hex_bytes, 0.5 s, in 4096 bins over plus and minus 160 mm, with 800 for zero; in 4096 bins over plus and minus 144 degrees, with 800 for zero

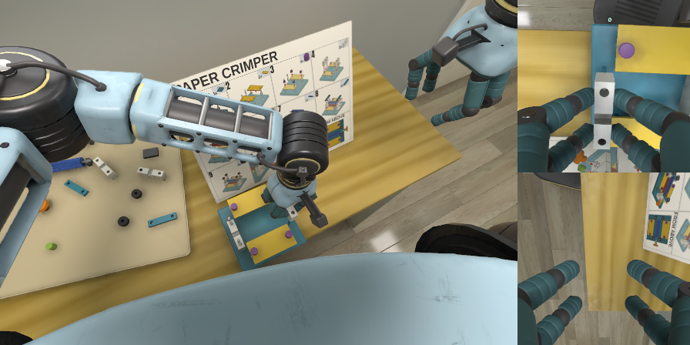R 273 297 275, 0 100 0, -45 0 89, 40, tips 19 -28 131, 19 28 131, -19 28 131, -19 -28 132. L 59 502 182, 1 100 0, -89 0 -46, 10, tips 18 13 130, 19 -13 131, -19 -14 131, -19 12 131. Base. Head -13 63. Camera 602, 0 89 45, 100 0 0

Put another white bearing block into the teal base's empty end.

800800800800800800A548008008008008008008008008008008008007F77F8A91800800800FFF800800800800800800800800800800800800800800800800800
